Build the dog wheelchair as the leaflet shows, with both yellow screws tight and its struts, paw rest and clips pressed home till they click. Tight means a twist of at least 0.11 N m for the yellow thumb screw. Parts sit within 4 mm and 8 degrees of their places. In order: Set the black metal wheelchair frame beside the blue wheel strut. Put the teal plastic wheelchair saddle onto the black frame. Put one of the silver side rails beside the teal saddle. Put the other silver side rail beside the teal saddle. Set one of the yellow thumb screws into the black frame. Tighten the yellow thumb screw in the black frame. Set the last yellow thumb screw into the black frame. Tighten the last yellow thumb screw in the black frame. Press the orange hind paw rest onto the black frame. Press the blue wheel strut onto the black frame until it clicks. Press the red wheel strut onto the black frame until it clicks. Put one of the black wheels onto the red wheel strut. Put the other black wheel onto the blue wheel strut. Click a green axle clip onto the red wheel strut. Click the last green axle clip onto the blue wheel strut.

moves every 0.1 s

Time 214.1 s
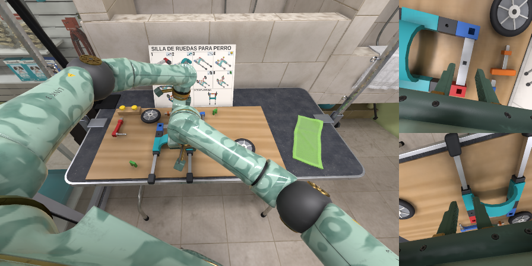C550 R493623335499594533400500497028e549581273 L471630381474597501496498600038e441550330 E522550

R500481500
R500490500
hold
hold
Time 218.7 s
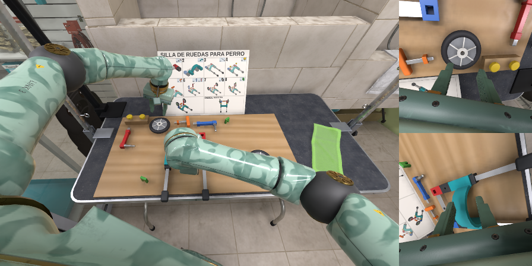C550 R500623326513589544489545411038e560577276 L452627386478598504403478513044e427544329 E522550

R503502495500483491500 L490498502505482500500
R503502495500483491500 L491498502505482499500
R503502495500483492500 L491498502505482499500e497495500
R503503495500483492500 L491498503505482499500
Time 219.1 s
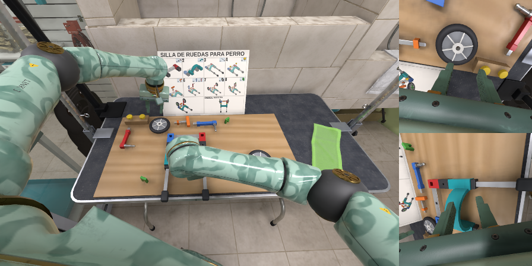C550 R501625324512587548522545413038e563576277 L447626387478597505404479481044e425543328 E522550

R503503495500483491500 L492498503505482499500
R503502496501483491500 L490499502504482499500
R502502496501483491500 L490498502505482499500
R502502495500483491500 L491498503505482499500
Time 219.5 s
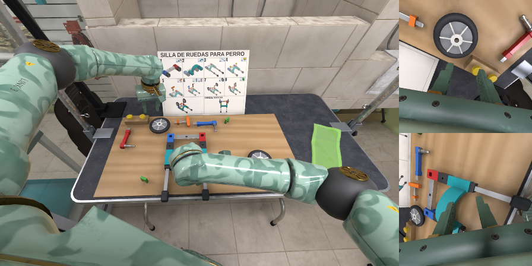C550 R502626322511585551546541421038e566574277 L444626389478597506411483457044e423542328 E522550

R502503495500483491500 L491498503505482499500
R503502496500483492500 L491498502505482500500
R503502495500483492500 L491498502505482500500
R503502495500483491500 L491498502504482499500
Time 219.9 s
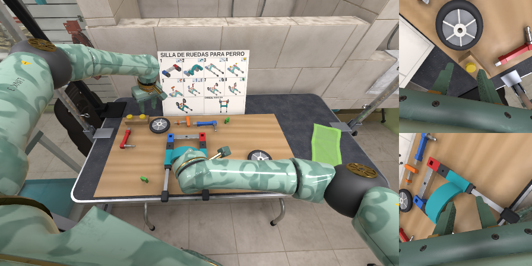C550 R503627320508584554572532439038e569572278 L439625390477597507429488431044e422542328 E522550

R502503495501483491500 L490498503504482499500
R502503495501483491500 L490498503505482499500
R502503495500483491500 L491498502505482499500
R503502495500483491500 L491498502505483499500
